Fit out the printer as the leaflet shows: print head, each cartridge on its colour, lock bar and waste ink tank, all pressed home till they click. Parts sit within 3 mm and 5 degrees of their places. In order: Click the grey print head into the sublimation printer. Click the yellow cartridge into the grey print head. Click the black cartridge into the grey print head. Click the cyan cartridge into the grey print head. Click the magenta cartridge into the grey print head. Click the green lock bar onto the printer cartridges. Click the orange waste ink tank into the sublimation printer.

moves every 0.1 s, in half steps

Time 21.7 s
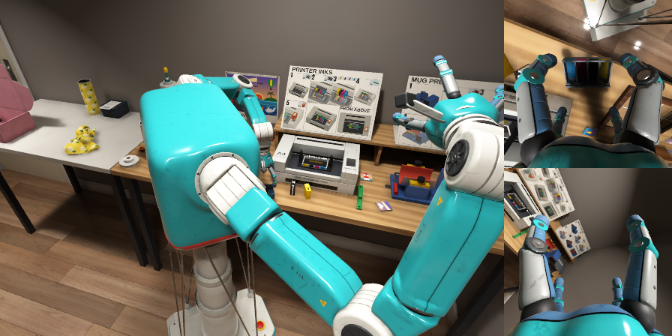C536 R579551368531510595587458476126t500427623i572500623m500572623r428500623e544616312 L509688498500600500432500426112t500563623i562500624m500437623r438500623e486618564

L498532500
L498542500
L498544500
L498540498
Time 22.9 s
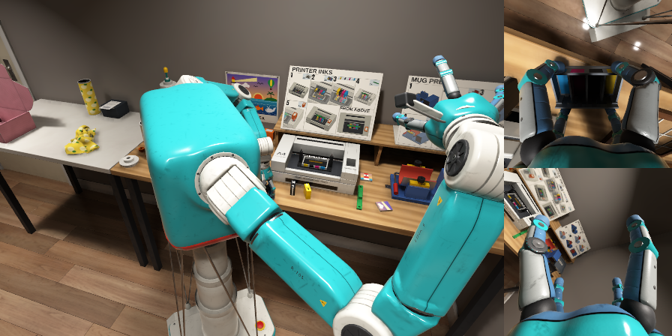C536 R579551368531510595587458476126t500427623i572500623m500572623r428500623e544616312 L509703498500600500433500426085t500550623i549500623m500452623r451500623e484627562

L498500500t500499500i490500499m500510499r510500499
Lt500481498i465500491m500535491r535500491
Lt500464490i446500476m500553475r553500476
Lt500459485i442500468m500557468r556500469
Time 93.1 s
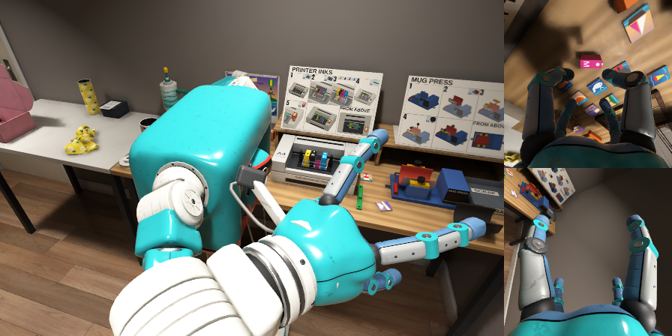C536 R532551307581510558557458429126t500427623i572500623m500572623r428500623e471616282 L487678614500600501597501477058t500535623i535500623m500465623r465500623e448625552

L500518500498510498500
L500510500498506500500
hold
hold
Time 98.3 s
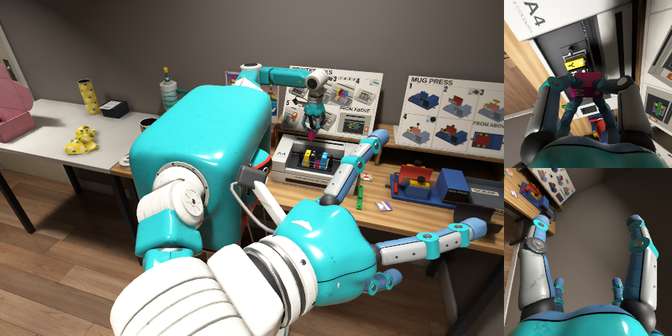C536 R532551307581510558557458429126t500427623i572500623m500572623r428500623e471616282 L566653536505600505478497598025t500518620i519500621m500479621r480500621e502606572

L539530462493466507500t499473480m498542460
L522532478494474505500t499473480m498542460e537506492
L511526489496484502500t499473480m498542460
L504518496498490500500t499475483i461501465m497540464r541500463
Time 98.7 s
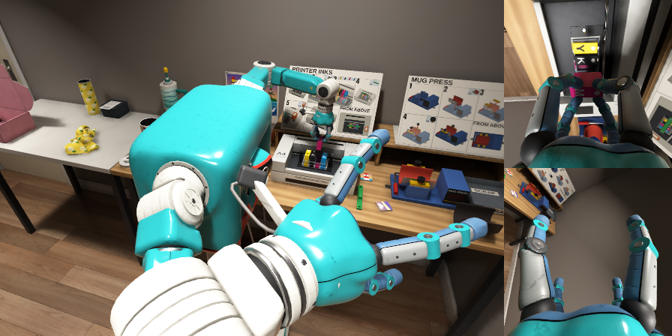C536 R532551307581510558557458429126t500427623i572500623m500572623r428500623e471616282 L572660530500600501459499591025t500518620i519500621m500479621r480500621e513605571

L500508498t499480488i466501473m497536473r536500471
L500502498t499483490i469501478m496533477r535501474
Lt499483490i469501478m496533477
Lt499482490i469501478m496533477
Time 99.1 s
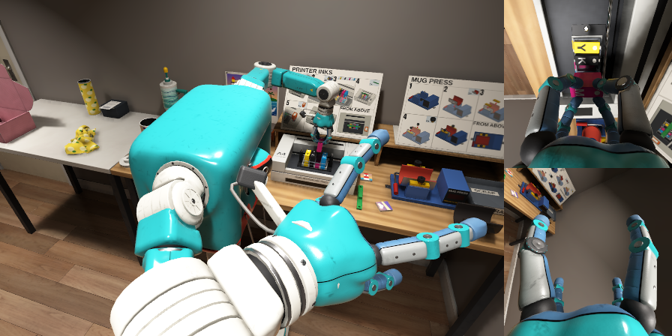C536 R532551307581510558557458429126t500427623i572500623m500572623r428500623e471616282 L573662530500600501457499590026t500518620i519500621m500479621r480500621e513606571

Lt499482490i469501478m496533477r535501473
Lt499482490i469501478m496533477r535501473
Li469501478m496533477r535501473
L498502500496500498500i469501478m496532477r535501473
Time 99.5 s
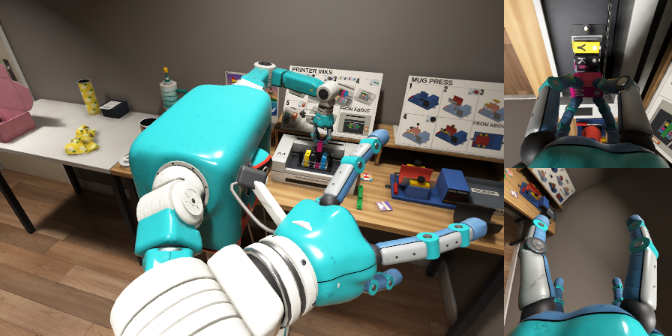C536 R532551307581510558557458429126t500427623i572500623m500572623r428500623e471616282 L573662530500600501457499590026t500518620i519500621m500479621r480500621e513606571

L498508500492500499500i469501478m496532477r535501473
L498516500490500497500i469501478m496532477r535501473
L498522500492500497500i469501478m496532477r535501473
L498530500t499482489i469501478m496532477r535501472
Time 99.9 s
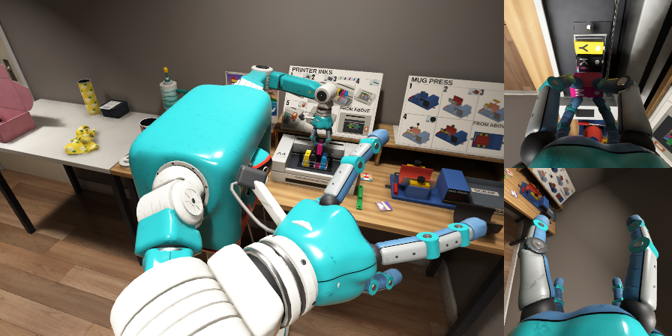C536 R532551307581510558557458429126t500427623i572500623m500572623r428500623e471616282 L572666529502600494457506590026t500518620i519500621m500479621r480500621e510610571

L498536500t499482489i469501478m496532477r535501472
L500534500t499482489i469501478m496532477r535501472
L498526500t499482490i469501478m496532477r535501472
L498518502t499482490i469501478m496532477r535501472
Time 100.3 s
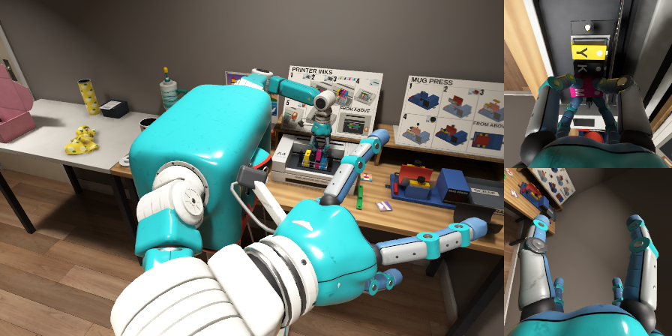C536 R532551307581510558557458429126t500427623i572500623m500572623r428500623e471616282 L572673529502600494457506590026t500518620i519500621m500479621r480500621e509613570

L500514504t499482490i469501478m496532477r535501472
L500510502t499482490i469501478m496532477r535501472
L500508500t499482489i469501478m495532477r536501471
L500508500t499480488i468501476m496534475r537501469
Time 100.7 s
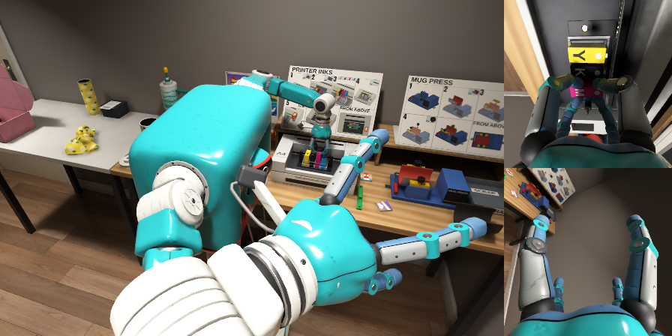C536 R532551307581510558557458429126t500427623i572500623m500572623r428500623e471616282 L573676530502600494457506590026t500518620i519500621m500479621r480500621e509614570

L498508500t499481488i468501476m496534475r537501469
Lt499479487i466501473m496536472r539501466
Lt499476483i463501468m496539466r541501460
Lt499473480i460501462m497542461r543501454
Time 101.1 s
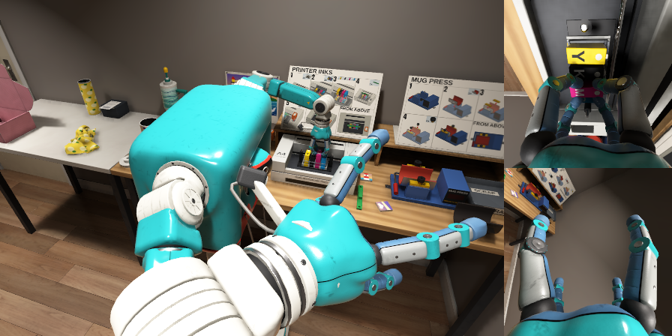C536 R532551307581510558557458429126t500427623i572500623m500572623r428500623e471616282 L573677530503600494457506590025t500518620i519500621m500479621r480500621e509615570

Lt499473481i460501463m497542461
Lt499473481i460501463m497542461r542501458
L498498500t499474481i460501463m497542461r542501459
Lt499479487i466501475m497536473r536501472
L498496500t500492496i487500493m498514493r515500493
Lt500501500i501500500m500499500r499500500
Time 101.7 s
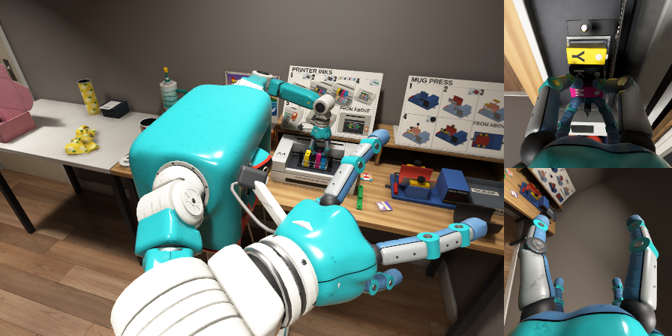C536 R532551307581510558557458429126t500427623i572500623m500572623r428500623e471616282 L573677530502600494457506590027t500519620i519500621m500479622r480500621e509615570

Lt500502500i502500500m500498500r498500500
Lt500502500i503500500m500498500r498500500
hold
L500496500m500499500
L500480500
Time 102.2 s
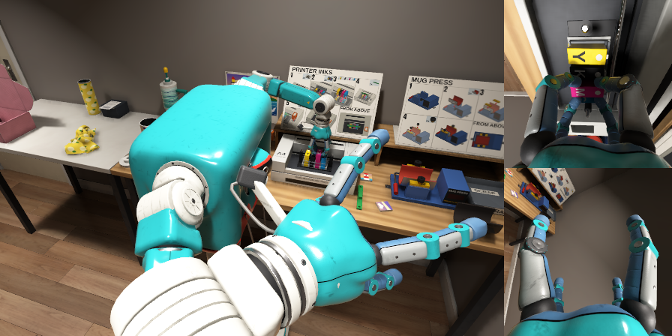C536 R532551307581510558557458429126t500427623i572500623m500572623r428500623e471616282 L572677530502600494457506590032t500521621i522500621m500476622r477500622e509615570

L500466500
L506470499498498496500i501500501
L512484495495498494500t500503501i503500501m500498500r498500500
L517494492495500490500t500504502i504500502m500497501r497500501
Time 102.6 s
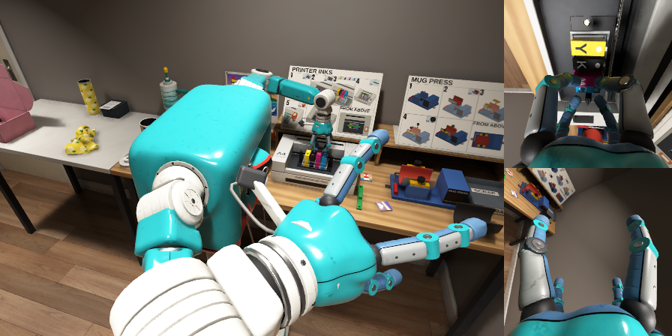C536 R532551307581510558557458429126t500427623i572500623m500572623r428500623e471616282 L574672529505600493456509589033t500522621i523500622m500475622r476500622e509613570

L519500490495500488500t500505502i504500501r496500501
L511508493495500490500i503500501r497500501
L502512498497500494500t500502501r498500501
L498514502
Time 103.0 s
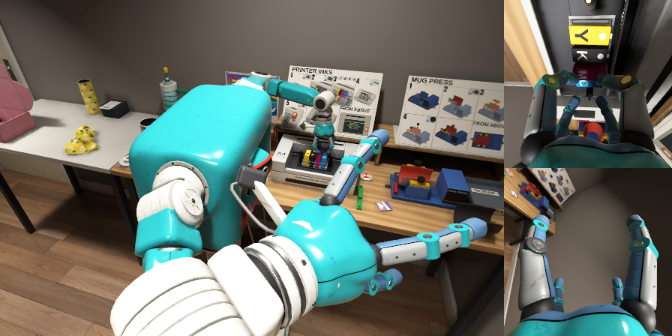C536 R532551307581510558557458429126t500427623i572500623m500572623r428500623e471616282 L577673528511599490457514589040t500527623i527500623m500473623r473500623e508616570

L498516500t500501500i501500500
L498520500
L498520500
L496526500498500500500t500501501i502500501
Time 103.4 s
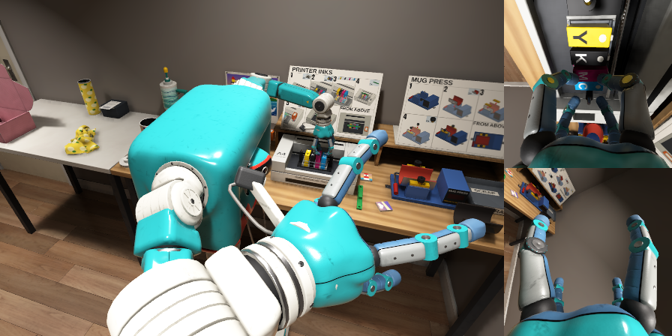C536 R532551307581510558557458429126t500427623i572500623m500572623r428500623e471616282 L577675528512599490457514589040t500527622i527500622m500473623r472500623e508617570

L496532500t500502501i501500501m500501500r502500500
Lt500497500i495500500m500507498r508500498
L498528500t500492498i488500497m500514495r515500495
Lt500489497i481500493m500520492r520500491
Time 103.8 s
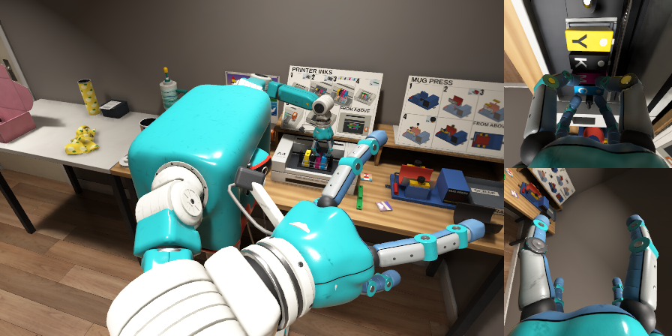C536 R532551307581510558557458429126t500427623i572500623m500572623r428500623e471616282 L576677528511599490457513589029t500522620i523500621m500479621r479500621e508618570

Lt500495499i488500496m500510496r510500495
L502510496t500510505i511500504m500487504r487500504
L500488498500500500500t500516507
L498468498t500520508i515500505m500484505r484500505
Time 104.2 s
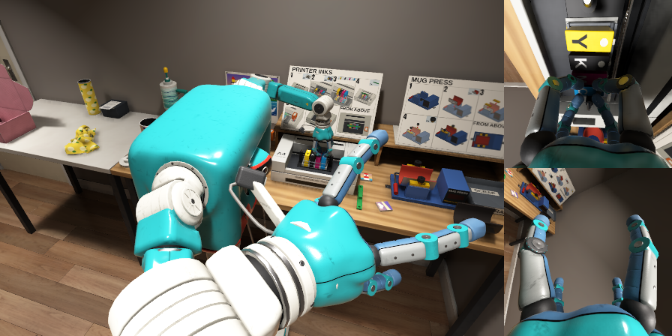C536 R532551307581510558557458429126t500427623i572500623m500572623r428500623e471616282 L576677528511599490457513589029t500521620i521500621m500479621r479500621e508618570

L505456489502502500500t500517505i510500502
L515452472504508500500t500503501i505500501m500496501
L533464447510526497500t500496498i502500500
L543480428517544492500
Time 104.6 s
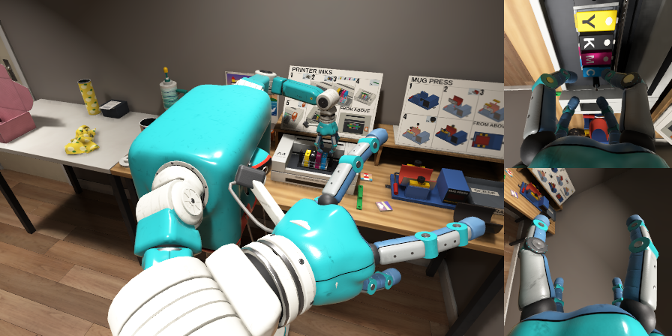C536 R532551307581510558557458429126t500427623i572500623m500572623r428500623e471616282 L580669522511599493466510593049t500533624i530500623m500471623r471500623e516614569

L549488419521554488500t500497499
L546492417521560488500
L544498417515564491500
L546502417510566495500
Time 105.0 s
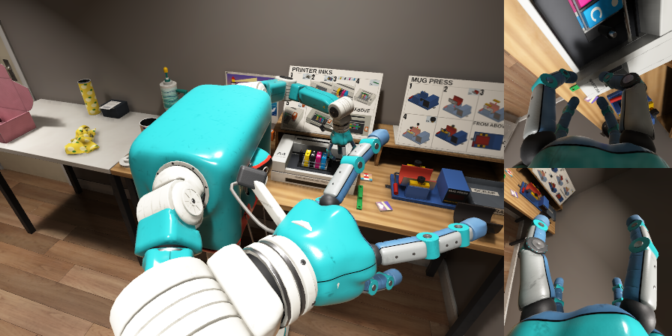C536 R532551307581510558557458429126t500427623i572500623m500572623r428500623e471616282 L590668504518598502510496599046t500530623i529500623m500471623r471500623e536619560

L547512421508566499500
L545522423508566499500
L541538428506566503500
L536550436507564509500
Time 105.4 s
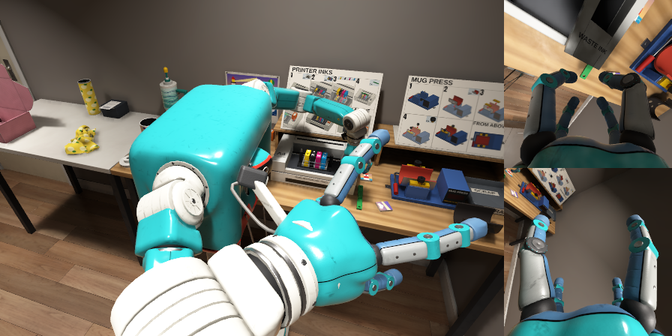C536 R532551307581510558557458429126t500427623i572500623m500572623r428500623e471616282 L600673487517599499557491582046t500530623i529500623m500471623r471500623e550626547

L529554449507558515500
L522554462506552518500
L514548477504542516500
L507538487503532514500
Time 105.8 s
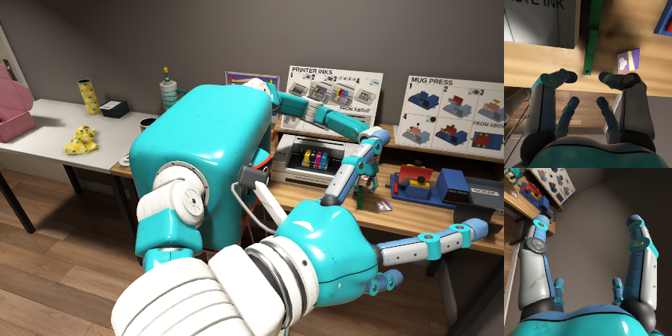C536 R532551307581510558557458429126t500427623i572500623m500572623r428500623e471616282 L606685479504600499584497554046t500530623i529500623m500471623r471500623e558631535

L503526492503522508500
L502516496502514504500
L500506498500506502500
L500500500500502500500
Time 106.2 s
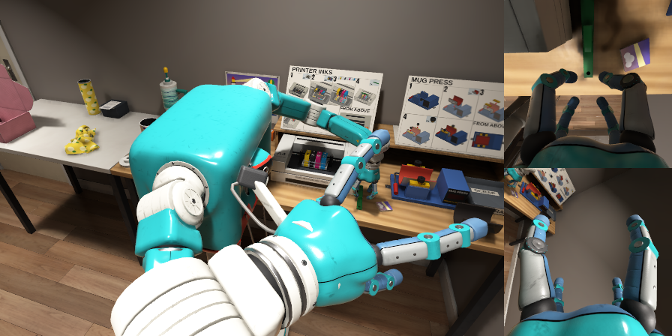C536 R532551307581510558557458429126t500427623i572500623m500572623r428500623e471616282 L606690477499600500590501543046t500530623i529500623m500471623r471500623e559632532

hold
L498498500
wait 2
L500508502
L500520504500498500500
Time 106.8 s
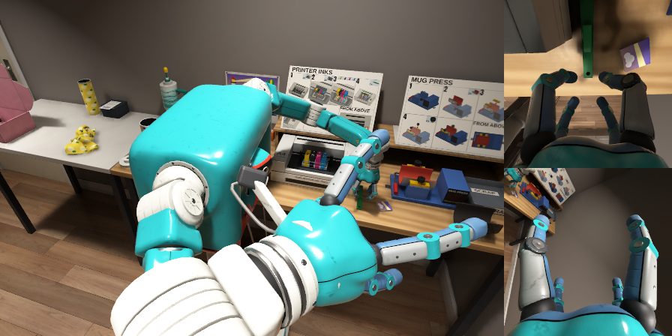C536 R532551307581510558557458429126t500427623i572500623m500572623r428500623e471616282 L607691477500600500590500543046t500530623i529500623m500471623r471500623e559632532

L501532506
L500540504500498500500
L500542502
L498540502
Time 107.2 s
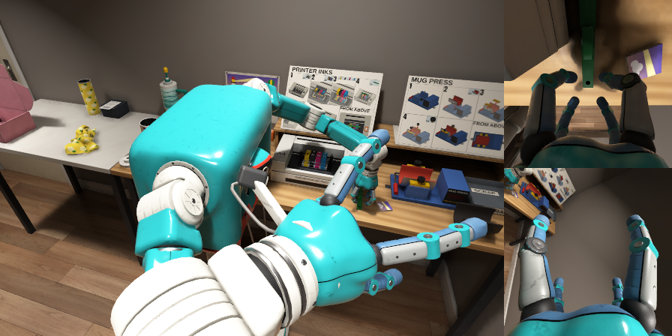C536 R532551307581510558557458429126t500427623i572500623m500572623r428500623e471616282 L607700478500600500590500544046t500530623i529500623m500471623r471500623e558636530

L498530500
L498520500t500499500m500501500
L500512502t500495498i493500498m500507498r506500498
L500508502t500497500i497500500m500503500r502500500
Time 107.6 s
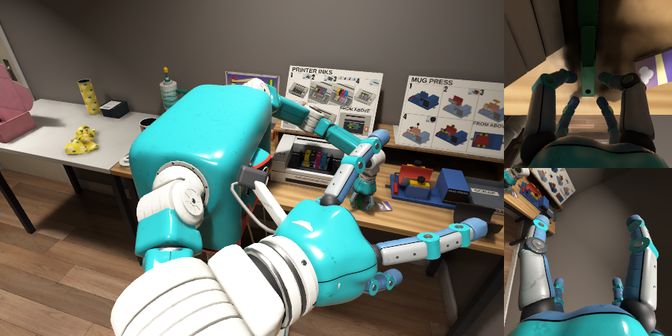C536 R532551307581510558557458429126t500427623i572500623m500572623r428500623e471616282 L607705478500600500590500544043t500528623i528500623m500473623r472500622e557638529

L498504500t500490500i490500500m500510500r510500500
L498502498t500494498i491500497m500509497r509500498
Lt500479489i471500483m500530483r529500484
Lt500501501i500500501m500499501r498500501
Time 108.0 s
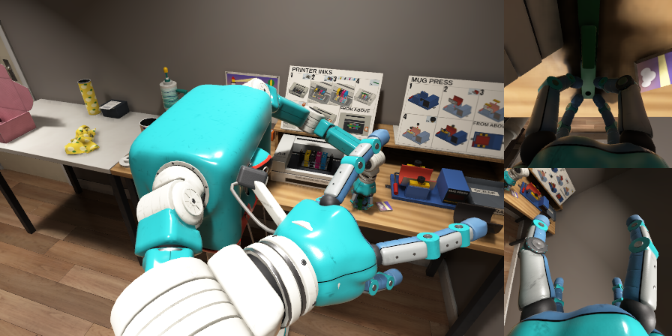C536 R532551307581510558557458429126t500427623i572500623m500572623r428500623e471616282 L607706478500600500590500544025t500519621i518500620m500481621r480500622e557638529

Lt500498500i496500499m500506498r506500498
Lt500497499i494500498m500508497r508500497
Lt500495498i493500497m500509496r509500496
Li492500497m500510496r511500496
Lt500494498i490500496m500512495r512500495
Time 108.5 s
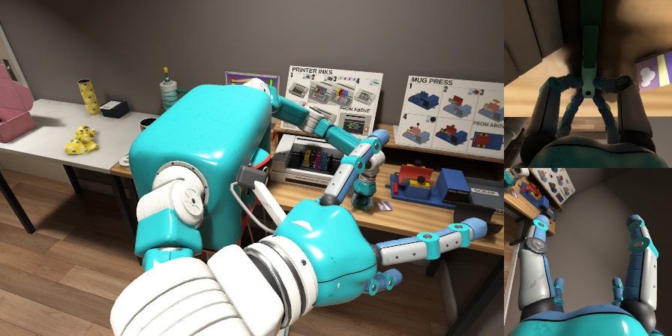C536 R532551307581510558557458429126t500427623i572500623m500572623r428500623e471616282 L607706478500600500590500544025t500519621i518500621m500481622r480500622e557638529

L504498496t500493497i489500495m500513494r513500494
L511498489t500492496i488500494m500514493r514500493
L518498480t500491496i487500493m500515492r516500493
L524498476t500490496i485500493m500517492r517500492
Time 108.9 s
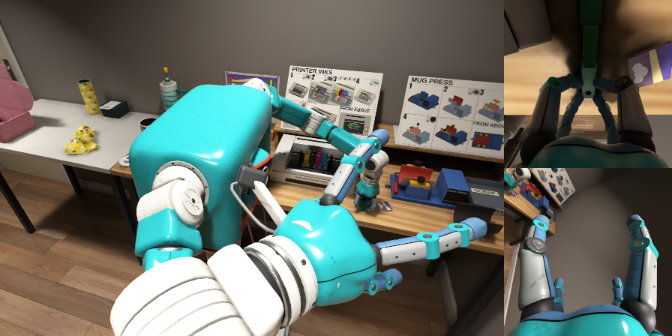C536 R532551307581510558557458429126t500427623i572500623m500572623r428500623e471616282 L610706475500600500590500545024t500519622i518500621m500481622r480500622e559638526

L524498476t500489495i484500492m500518491r518500491
L520498480i483500491m500519490r519500490
L511500487t500488494i482500490m500520489r520500489
L505500493
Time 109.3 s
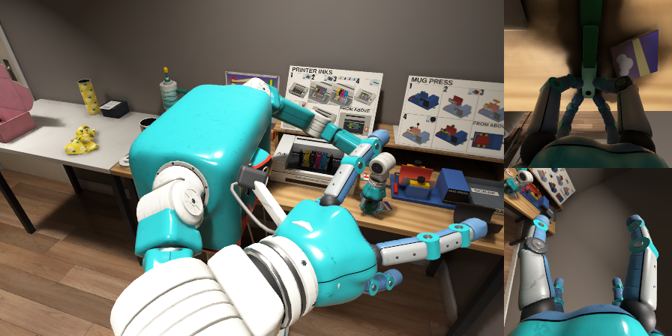C536 R532551307581510558557458429126t500427623i572500623m500572623r428500623e471616282 L614706471500600500590500544024t500519622i518500622m500481622r480500622e562638520

Lt500493496i488500494m500513493r514500493
Lt500504500i502500500m500499499r500500499
Lt500511501i511500501m500489501r491500501
Lt500513502i514500502m500487501r489500501
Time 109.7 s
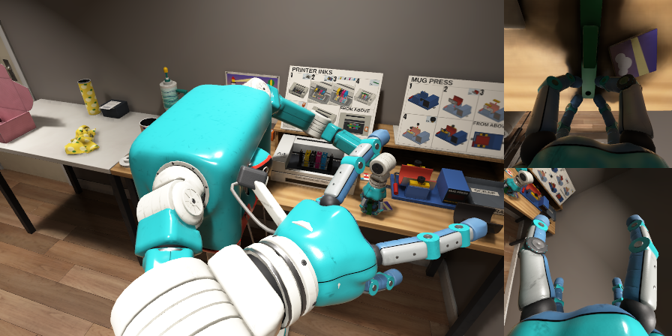C536 R532551307581510558557458429126t500427623i572500623m500572623r428500623e471616282 L614706471500600500590500544030t500522622i520500622m500479622r479500622e562638519

Lm500488502r488500502
Lt500504501i505500501m500495501r494500501
Lr498500500
Lt500499500
L500494504r501500500
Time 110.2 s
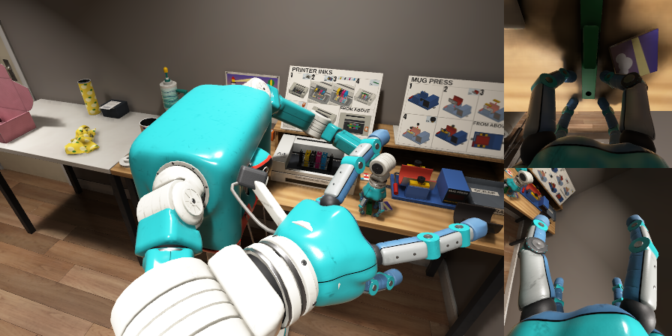C536 R532551307581510558557458429126t500427623i572500623m500572623r428500623e471616282 L614706471500600500590500544049t500531623i531500623m500469624r469500623e562638519

L503490512
L506486526
L512486537
L514488545
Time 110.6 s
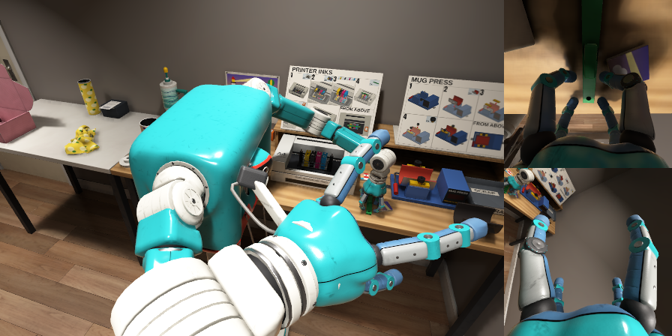C536 R532551307581510558557458429126t500427623i572500623m500572623r428500623e471616282 L616704476500600500590500544048t500531623i531500623m500469624r469500623e562637522

L515492547t500499500i499500500m500501500r501500500
L512496539t500494499i492500498m500508498r508500498
L508498525t500496500i496500500m500504500r504500500
L503498514t500493498i490500497m500510497r510500497
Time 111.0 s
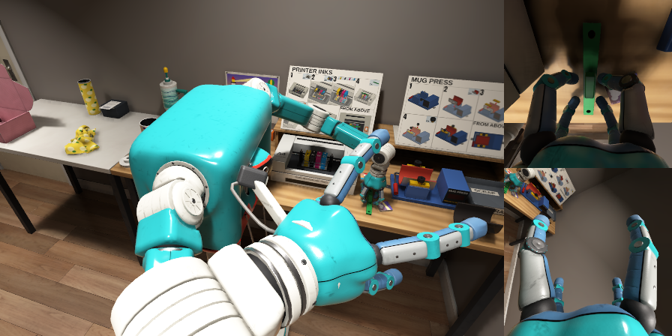C536 R532551307581510558557458429126t500427623i572500623m500572623r428500623e471616282 L619704484500600500590500544040t500527623i526500623m500474623r474500622e561635526

L501500506t500485494i479500491m500521491r521500491
Lt500494501i495500501m500505501r505500501
L498500500t500493502i494500503m500503503r506500503
L498500500t500495498i493500497m500509496r509500496
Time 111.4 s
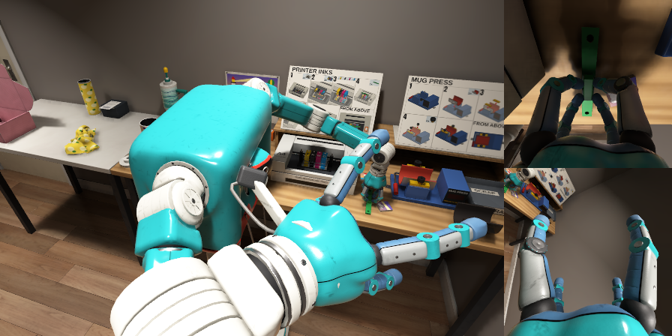C536 R532551307581510558557458429126t500427623i572500623m500572623r428500623e471616282 L619704485500600500590500544024t500518623i517500622m500482622r482500622e561635526

Lt500481486i471500477m500530477r529500477
Lt500471474i461500457m500540457r539500458
Lm500539459
Lt500474478i462500460
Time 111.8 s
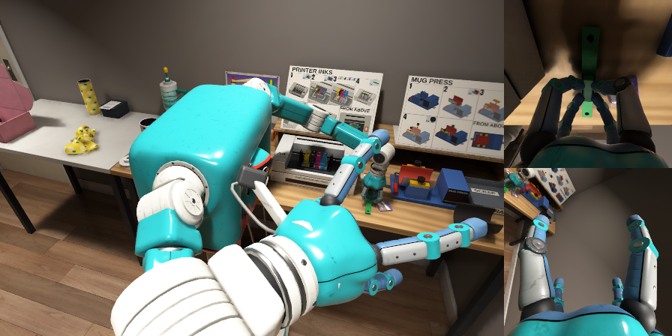C536 R532551307581510558557458429126t500427623i572500623m500572623r428500623e471616282 L619704485500600500590500544017t500515619i515500620m500484621r485500620e561635526

Lt500474478i462500461m500539460r538500461
L500496500
L500486500500500500500
L500472500
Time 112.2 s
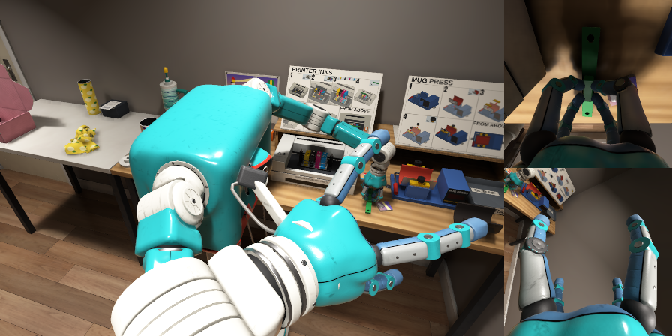C536 R532551307581510558557458429126t500427623i572500623m500572623r428500623e471616282 L619703485500600500590501544017t500514619i515500620m500484621r485500620e561635526

L500450502
L498428500500496498500
L492402499500488496500
L482388498499478492500e493468537
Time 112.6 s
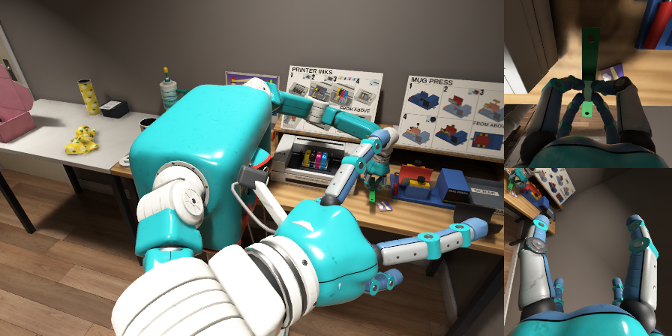C536 R532551307581510558557458429126t500427623i572500623m500572623r428500623e471616282 L618685485502600500587498550017t500514619i515500620m500484621r485500620e562629531

L463394495496468484500e482472548
L443408491494460480500e473478553
L424428487492456479500
L410446484488454481500
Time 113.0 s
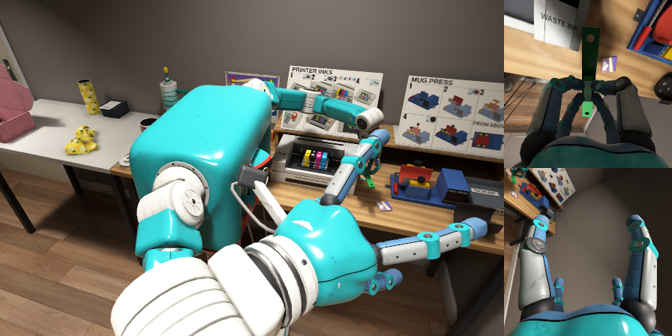C536 R532551307581510558557458429126t500427623i572500623m500572623r428500623e471616282 L604667483518598498567490574017t500514619i515500620m500484621r485500620e556624542

L398464482487454487500
L392476482487454495500
L391484492488452501500
L398488504488454505500
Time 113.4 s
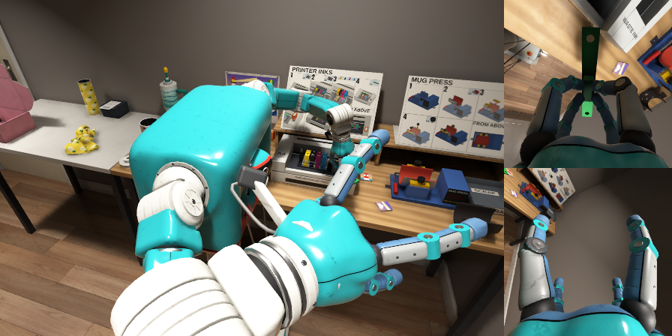C536 R532551307581510558557458429126t500427623i572500623m500572623r428500623e471616282 L581663480522597496537495593017t500514619i515500620m500484621r485500620e548625549

L429492513492468505500
L464496520496480502500
L480498520498486502500
L482498520498488502500
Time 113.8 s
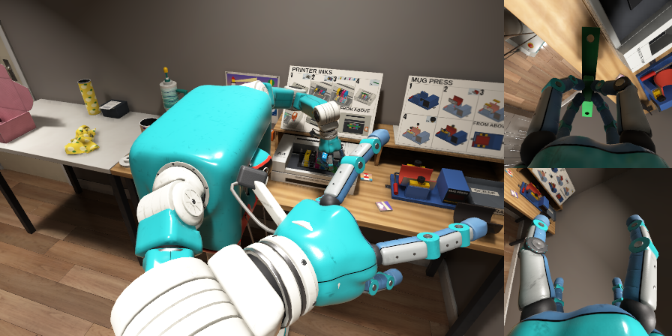C536 R532551307581510558557458429126t500427623i572500623m500572623r428500623e471616282 L573662484521598497522498598017t500514619i515500620m500484621r485500620e543625553

L482496522500488502500
L484496518500490500500e477516508
L487494515498492500500e462596476
L485498538498482504500e436628464
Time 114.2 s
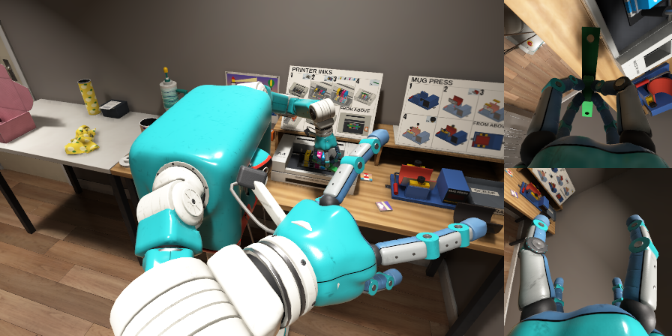C536 R532552307581510558557458429126t500427623i572500623m500572623r428500623e471616282 L570662488521598497514500599017t500514619i515500620m500484621r485500620e537633553

L487504580501464506500e421546516
L496506605501454508500e424450568
L506504610499454514500e435408579
L514504605498456518500e447416557
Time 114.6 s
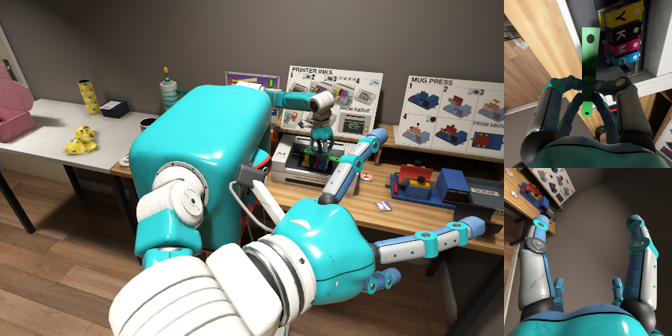C536 R532551308581510558557458429126t500427623i572500623m500572623r428500623e471616282 L569663510512599502481500598017t500514619i515500620m500484621r485500620e521630562

L515506595496458516500e455454530
L508508582495464515500
L500508566497472510500
L499506548499480506500
